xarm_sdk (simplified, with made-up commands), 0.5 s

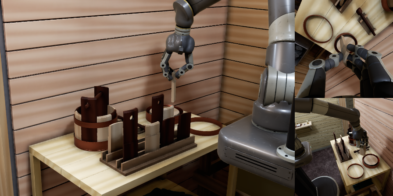R 612 -210 228, 21 -8 -98, 78 62 12, 3, tips 0 -12 173, 30 17 177, 0 14 176, -30 17 177. Base. Camera -373 1008 630, 65 -69 -31, -73 -69 2
arm.set_servo_cartesian([612.3, -209.9, 227.9, 173.2, 10.8, 127.1])
arm.set_gripper_position(15)
arm.move_thumb(0.0, -12.2, 172.6)
arm.move_index(30.3, 17.0, 176.8)
arm.move_middle(0.0, 13.8, 176.3)
arm.move_ring(-30.3, 17.0, 176.7)
base.move(0.0, 0.0, 0.0)

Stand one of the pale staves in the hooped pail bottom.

arm.set_servo_cartesian([633.3, -289.9, 172.1, 172.4, 11.8, 136.4])
arm.set_gripper_position(0)
arm.move_thumb(0.0, 7.2, 162.6)
arm.move_index(30.3, 3.9, 171.8)
arm.move_middle(0.0, 5.1, 172.0)
arm.move_ring(-30.3, 3.8, 171.7)
base.move(0.1, 0.0, 0.0)
